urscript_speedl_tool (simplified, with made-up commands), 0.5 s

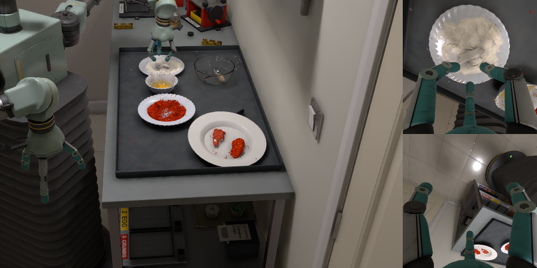R -349 878 1017, 0 100 0, -6 0 100, 142, tips 0 -82 147, 71 41 147, -71 41 147. L -136 1033 1967, -10 99 5, 94 11 -33, 44, tips 0 30 147, 26 -15 146, -26 -15 147. Base. Camera 1108, 2 59 81, 100 -3 0

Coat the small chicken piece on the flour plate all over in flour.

right: speedl(in_tool([-0.003, -0.001, 0.001, 0.00, 0.00, 0.00]), a=5)
right: rq_move(0)
right: set_thumb([0.000, 0.000, 0.000])
right: set_index([0.000, 0.000, 0.000])
right: set_middle([0.000, 0.000, 0.000])
left: speedl(in_tool([-0.004, -0.005, 0.000, -0.07, -0.01, 0.00]), a=5)
left: rq_move(176)
left: set_thumb([0.000, 0.000, 0.000])
left: set_index([0.000, 0.000, 0.000])
left: set_middle([0.000, 0.000, 0.000])
set_base([0.000, 0.000, 0.000])
